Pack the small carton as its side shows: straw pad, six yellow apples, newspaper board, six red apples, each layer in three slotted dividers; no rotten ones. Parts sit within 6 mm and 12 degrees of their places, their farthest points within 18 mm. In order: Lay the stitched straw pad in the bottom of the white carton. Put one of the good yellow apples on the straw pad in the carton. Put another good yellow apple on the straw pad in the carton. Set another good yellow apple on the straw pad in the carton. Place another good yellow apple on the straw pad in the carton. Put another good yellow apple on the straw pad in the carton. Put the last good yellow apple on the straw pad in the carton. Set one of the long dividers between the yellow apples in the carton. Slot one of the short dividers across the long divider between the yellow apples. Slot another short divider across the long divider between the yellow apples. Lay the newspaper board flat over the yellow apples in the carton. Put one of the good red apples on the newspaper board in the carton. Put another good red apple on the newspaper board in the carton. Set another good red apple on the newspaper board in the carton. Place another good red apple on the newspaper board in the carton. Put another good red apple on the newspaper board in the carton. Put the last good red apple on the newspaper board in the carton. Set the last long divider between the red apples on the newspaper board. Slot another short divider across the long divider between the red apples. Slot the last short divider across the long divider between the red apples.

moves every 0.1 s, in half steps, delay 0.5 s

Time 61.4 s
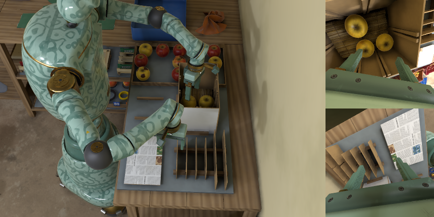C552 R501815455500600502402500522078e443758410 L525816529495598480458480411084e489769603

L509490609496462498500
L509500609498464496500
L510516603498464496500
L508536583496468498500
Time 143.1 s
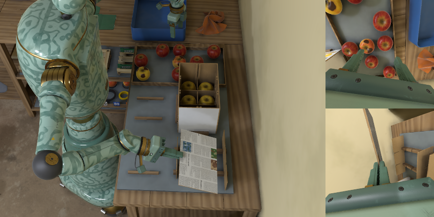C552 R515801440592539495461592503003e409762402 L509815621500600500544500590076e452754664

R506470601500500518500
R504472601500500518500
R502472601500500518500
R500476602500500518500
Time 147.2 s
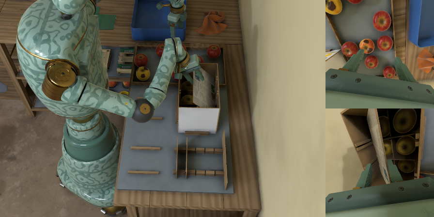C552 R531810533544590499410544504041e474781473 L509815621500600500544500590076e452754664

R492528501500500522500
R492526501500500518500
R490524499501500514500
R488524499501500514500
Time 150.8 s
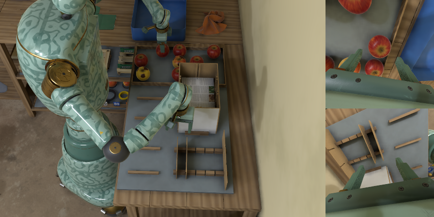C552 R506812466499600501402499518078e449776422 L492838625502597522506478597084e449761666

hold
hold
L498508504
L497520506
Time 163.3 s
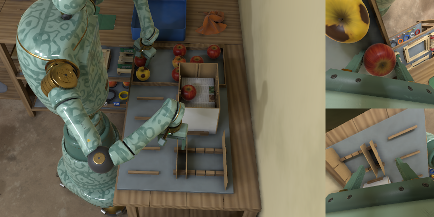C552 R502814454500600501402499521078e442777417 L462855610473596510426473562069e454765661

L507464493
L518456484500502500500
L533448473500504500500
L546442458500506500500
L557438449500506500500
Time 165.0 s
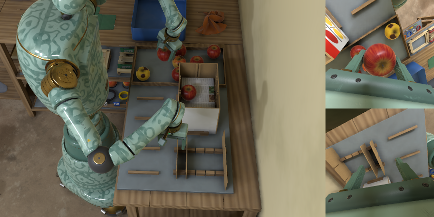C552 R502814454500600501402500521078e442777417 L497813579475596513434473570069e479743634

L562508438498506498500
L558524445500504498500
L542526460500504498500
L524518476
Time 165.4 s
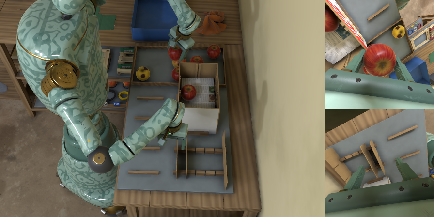C552 R502814454500600501402500521078e442777417 L510801566475596514437473573069e484736617

L511510491
hold
L500500500
L500498500
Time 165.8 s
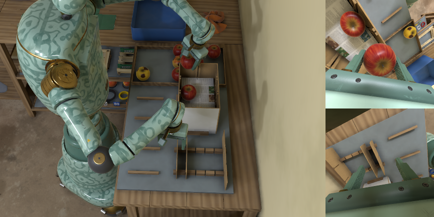C552 R502814454500600501402499521078e442777417 L522804554475596514440473575069e487742598

hold
L500508502
L498520502
L498538504
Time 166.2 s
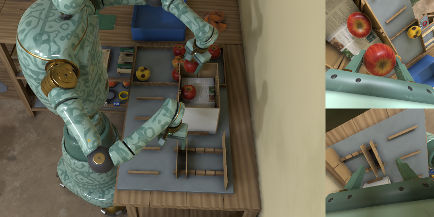C552 R502814455500600501402500521078e442777417 L524805552476596514440474576069e487743595

L497558506
L493568509
L491568513
L491558513
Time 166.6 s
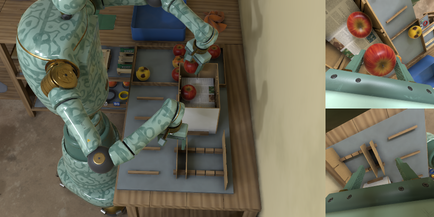C552 R502814454500600501402499521078e442777417 L524808552476596514440474576069e487745595

L493546509
L495532506
L498524504
L498512502
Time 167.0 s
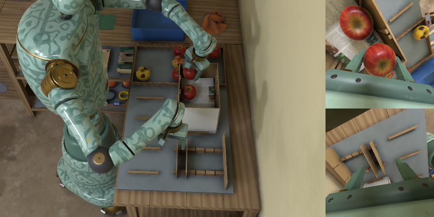C552 R502814454500600501402499521078e442777417 L523822554476596515440474576069e487753597

L498502500
hold
hold
L500500500500500500507
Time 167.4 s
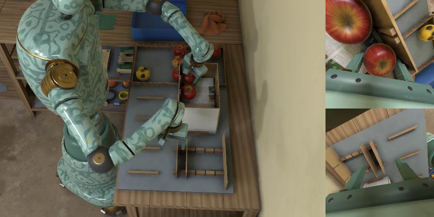C552 R502814454500600501402499521078e442777417 L522830556476596515440474576069e487758598

hold
hold
hold
L500494500
L502484498
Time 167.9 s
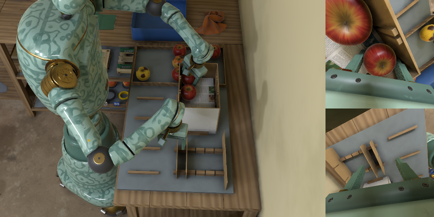C552 R502814454500600501402499521078e442777417 L522831556476596515440474576071e487758597

L504470496
L509458495
L509446495
L504436496
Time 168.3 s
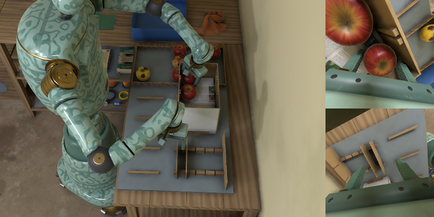C552 R502814454500600501402499521078e442777417 L522831556476596515440474576076e487758597

L499430506498500498508
L490434521497500494500
L480444542495500489500
L474462564493498485500
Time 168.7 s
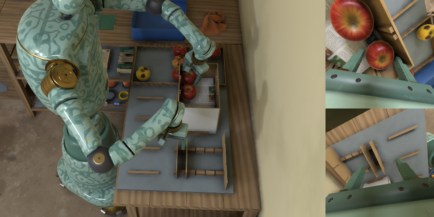C552 R502814454500600501402499521078e442777417 L524822555476596514440474576076e487753596

L476484582492498481500
L479508590490498479500e463510625
L481532587488498479500e456534618
L481554570490498481500
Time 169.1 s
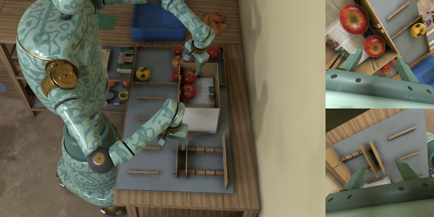C552 R502814454500600501402499521078e442777417 L522808559481597512439479576084e487743607

L481572550490498481500
L479584530490498479500
L474588518490498479500
L475584510490498481500
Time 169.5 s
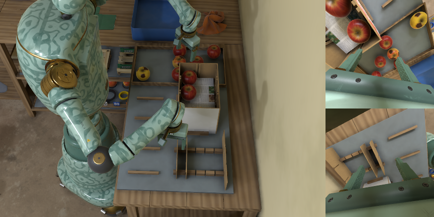C552 R502814455500600501402500521078e442777417 L517809577497600504435495576084e479744634

L480568504492498483500
L484546500495498487500
L492524499497500494500
hold
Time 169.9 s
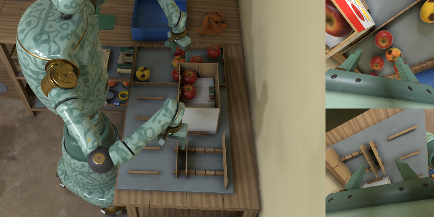C552 R502814454500600501402499521078e442777417 L512827585513599497435511575084e470756648

hold
hold
hold
L498500500
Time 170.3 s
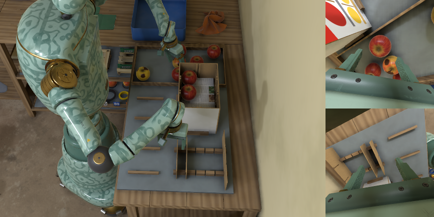C552 R502814454500600501402499521078e442777417 L509838586522597492435520574084e466763651

L500504500
L502512498
L504524496
L507542495
L509552495
L511552495
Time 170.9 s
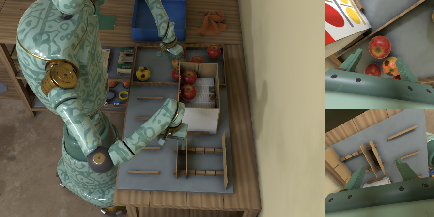C552 R502814454500600501402500521078e442777417 L509838586522597492435520574084e466764651

L509542495
L506530497
L504520498
hold
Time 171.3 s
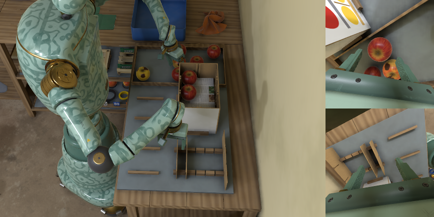C552 R502814454500600501402500521078e442777417 L510846585522597492435520574084e467769648

hold
hold
L498498500500500500483
hold
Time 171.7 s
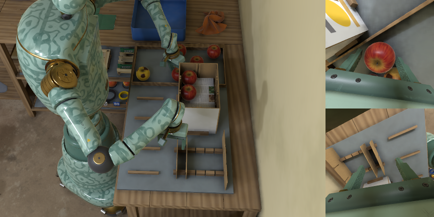C552 R502814454500600501402500521078e442777417 L512854584522597492435520574084e467773645

hold
hold
L500494500
L500482500
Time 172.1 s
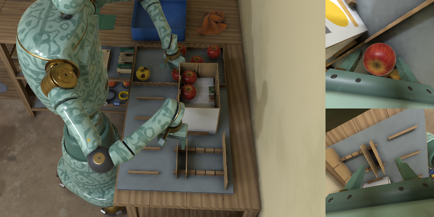C552 R502814454500600501402500521078e442777417 L512855584522597492435520574083e467773645

L504462502500502498500
L509434509500508500500
L515414512500514502500
L527404513502516500500e505444513
L534398505502518500500
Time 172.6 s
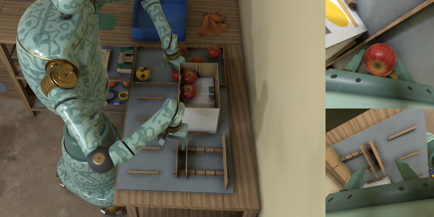C552 R502814454500600501402499521078e442777417 L512854584522597492435520574070e467772646

L533394491500518500500
L533398475500518500500
L532404459500518500500
L530416443500518502500
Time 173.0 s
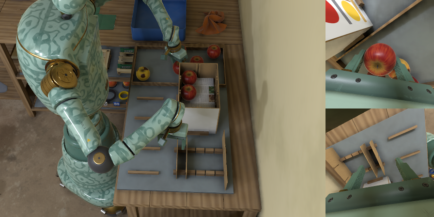C552 R502814455500600501402500521078e442777417 L515839586521597491441520578070e467763649

L534426425500518500500
L535442413500518500500
L534462403500518500500
L532482397500518498500
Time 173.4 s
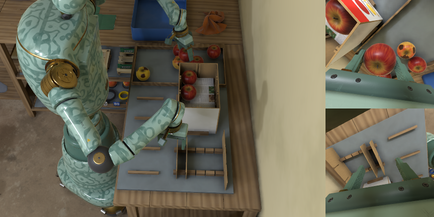C552 R502814455500600501402500521078e442777417 L523817583520597488452520586070e472752646

L532498397500516498500
L532508399498516498500
L529516406498516498500
L524518422498514498500
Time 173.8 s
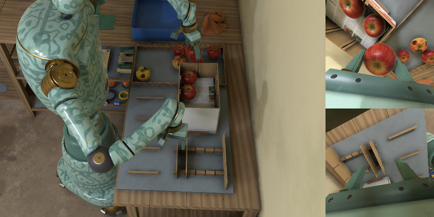C552 R502814454500600500402500521078e442777417 L530803566517598486465520591070e481747629

L515514447498508498500
L509508471500504498500
L503504490500502498500
hold
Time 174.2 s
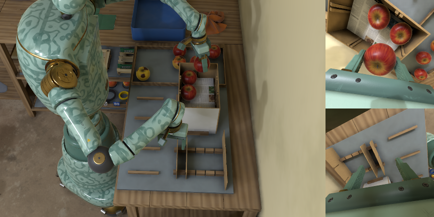C552 R502814454500600501402500521078e442777417 L538803543515597483477520595070e487749607

hold
hold
hold
L498508500
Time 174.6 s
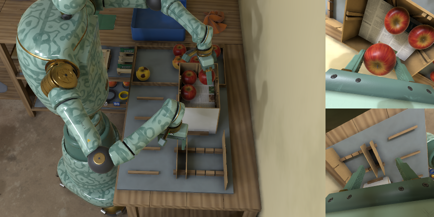C552 R502814454500600501402500521078e442777417 L541806533514597483483520597070e487751597

L498520500
L498540500500500498500
L498558502
L504570500
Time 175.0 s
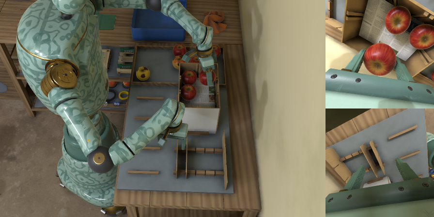C552 R502814454500600501402499521078e442777417 L541806533514597482483520596070e487751598

L512570499
L510560499
L506544501
L504528500
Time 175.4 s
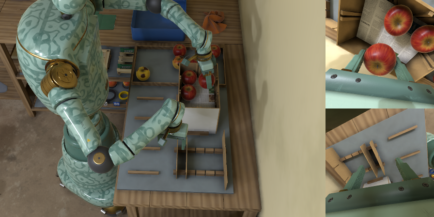C552 R502814454500600501402499521078e442777417 L541815533515597482483520597070e487756598

L502516500
L498506500
hold
hold
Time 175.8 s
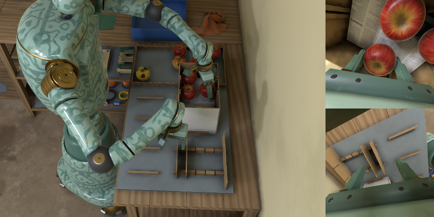C552 R502814454500600501402499521078e442777417 L543828533515597482483520597070e485764594

L500498500
hold
hold
L498500502500500500506
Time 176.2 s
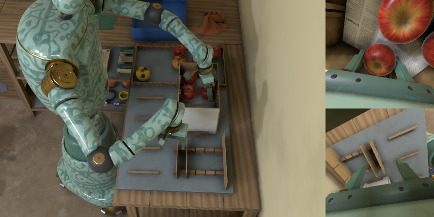C552 R502814454500600501402499521078e442777417 L543831533515597482483520597070e485765593

hold
hold
L500498500
L500496500
L498486502
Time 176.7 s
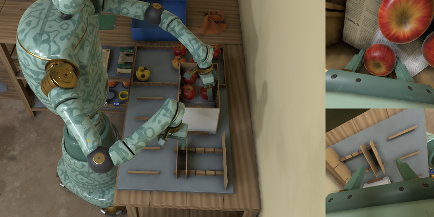C552 R502814454500600501402499521078e442777417 L543831533515597482483520597071e485765593

L493474505
L491460507e506472521
L493450513500498500508
L497444526500490500500
L504440545500482500500
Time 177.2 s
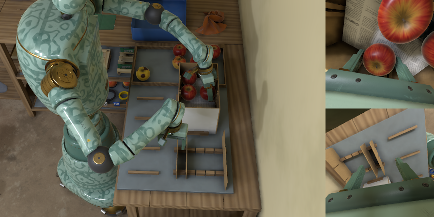C552 R502814454500600501402499521078e442777417 L543830533515597482483520597076e485765593

L512442565502476500500
L516446584502470500500
L519462596502468498500
L520480602500468498500
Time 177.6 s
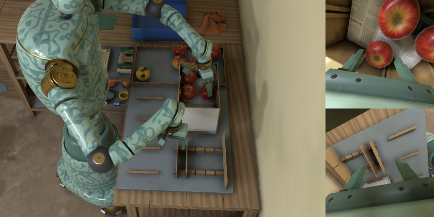C552 R502814454500600501402499521078e442777417 L542821535516597483482520596084e487758600

L518500600500470498500
L516518600500470498500
L514532598500470496500
L513538596500470496500e481510550
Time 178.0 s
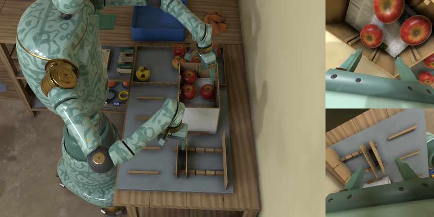C552 R502814454500600501402499521078e442777417 L545809551520597487463519591084e486751613

L513544596498470496500
L511548594499470494500
L511550590499470494500
L511552592499470494500
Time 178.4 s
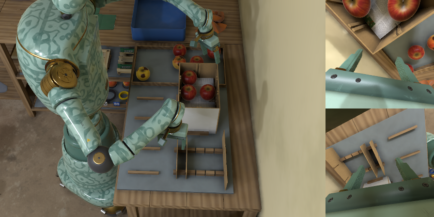C552 R502814454500600501402499521078e442777417 L549811573524597492443521579084e482752627

L511552592499470494500
L509552587499470494500
L508548581497474494500
L507542573497476494500
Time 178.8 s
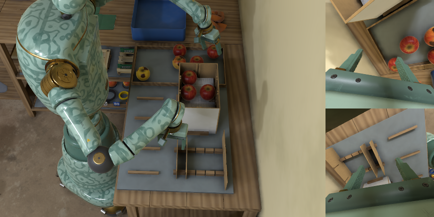C552 R502814454500600501402499521078e442777417 L551821594529596498427524564084e477756637

L505528551499482494500
L503518530500490496500
L501508514500496498500
hold
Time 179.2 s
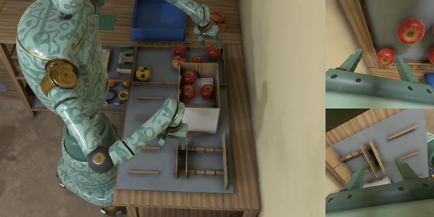C552 R502814454500600501402500521078e442777417 L554833614533594504415528545084e473762643

hold
hold
L502508498
L504522498e509504487
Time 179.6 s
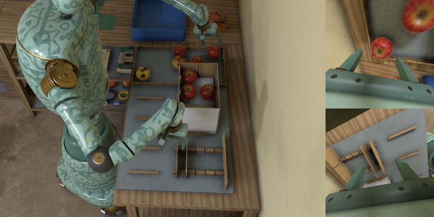C552 R502814454500600501402500521078e442777417 L555839624535593506412531535084e471765644

L508540501
L512552503
L514554503
L514546501
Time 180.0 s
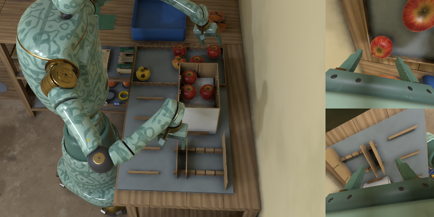C552 R502814454500600501402500521078e442777417 L555839624536593506412531535084e471765644

L512536501
L508524501
L504510500
hold
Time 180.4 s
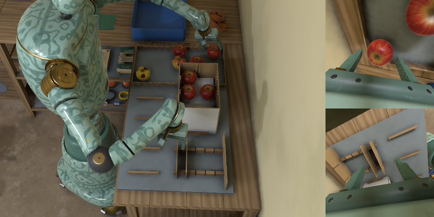C552 R502814455500600501402500521078e442777417 L557850624535593506412531535084e474770637

hold
L500498500500500500483
hold
hold
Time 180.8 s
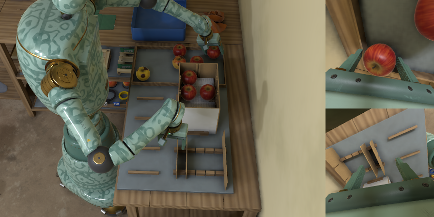C552 R502814454500600501402500521078e442777417 L559856625535593506412531535084e475775632

hold
hold
L498486500
L498470498
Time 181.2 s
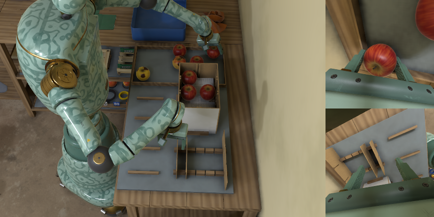C552 R502814454500600501402499521078e442777417 L560856625535593506412531535070e475775632

L497444488
L495424473
L493414451500504500500
L490414435500510502500e507452511
L487418424500512502500e510454501
L486426418500514502500e513462491
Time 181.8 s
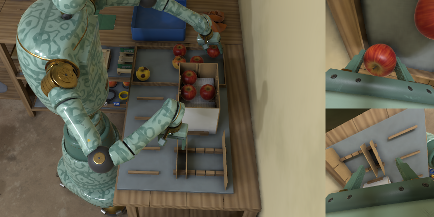C552 R502814455500600501402499521078e442777417 L559852624535593506412531535070e475771635

L487428412500514502500e516466481
L485432410500514502500e517468476
L485436408500514500500e517468472
L485438406500516500500e517468468
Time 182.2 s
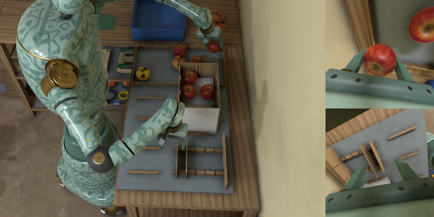C552 R502814454500600501402499521078e442777417 L558833613536593505413531539070e476761638

L483442406500516502500
L483442406500514502500
L481448404500514500500
L480452402500514500500
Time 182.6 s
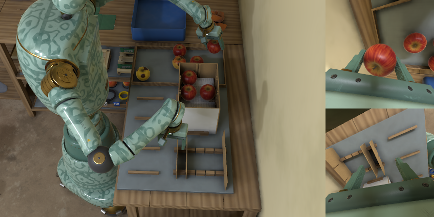C552 R502814454500600501402499521078e442777417 L555819594535594501418530548070e479754634

L478460399498514500500
L478468397498514500500
L478482393500514498500
L478494393500514498500
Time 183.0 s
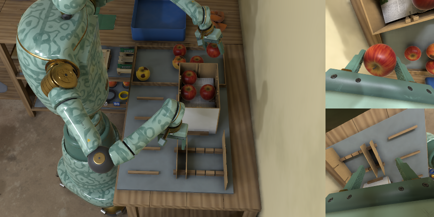C552 R502814454500600501402499521078e442777417 L552806573534594497423530557070e483748624

L478510393498516500500
L478520397498514500500
L481526406498512498500
L484526416500512498500
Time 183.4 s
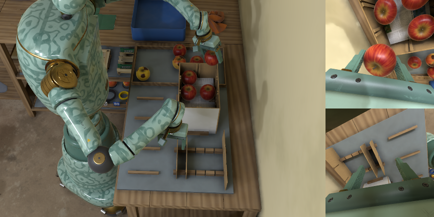C552 R502814454500600501402499521078e442777417 L548799550534594493430530565070e486744609

L488520441500510498500
L493512465
L497504486498502498500
L498500498
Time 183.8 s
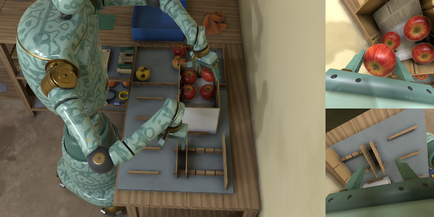C552 R502814454500600501402499521078e442777417 L543802527533594489437530572070e487748592

hold
hold
hold
hold
